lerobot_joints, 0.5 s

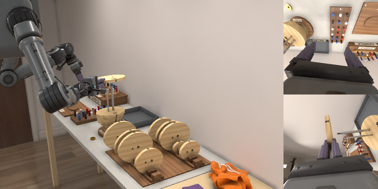R joints 13 44 -76 119 30 -5 -68, 394 1 320, 71 71 -5, 2 -8 -100, 13. L joints -24 1 2 137 33 -94 -33, 336 301 260, 34 0 -94, 0 100 0, 94. Torso joints 610. Base. Camera 7 -1783 818, 30 90 -30, 94 -33 -4
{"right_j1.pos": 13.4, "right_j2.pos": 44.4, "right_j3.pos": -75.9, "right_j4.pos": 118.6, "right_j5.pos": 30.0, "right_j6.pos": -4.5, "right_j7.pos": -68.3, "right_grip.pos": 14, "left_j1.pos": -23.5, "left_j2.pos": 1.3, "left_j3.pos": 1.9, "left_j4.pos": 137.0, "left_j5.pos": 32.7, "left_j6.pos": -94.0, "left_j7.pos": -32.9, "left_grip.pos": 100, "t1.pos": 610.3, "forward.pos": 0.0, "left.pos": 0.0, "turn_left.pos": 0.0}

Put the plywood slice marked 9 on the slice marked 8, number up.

{"right_j1.pos": 12.2, "right_j2.pos": 39.2, "right_j3.pos": -76.1, "right_j4.pos": 113.5, "right_j5.pos": 31.1, "right_j6.pos": -0.7, "right_j7.pos": -66.0, "right_grip.pos": 0, "left_j1.pos": -23.5, "left_j2.pos": 1.3, "left_j3.pos": 1.9, "left_j4.pos": 137.0, "left_j5.pos": 32.7, "left_j6.pos": -94.1, "left_j7.pos": -32.9, "left_grip.pos": 100, "t1.pos": 610.1, "forward.pos": 0.1, "left.pos": 0.1, "turn_left.pos": 0.0}
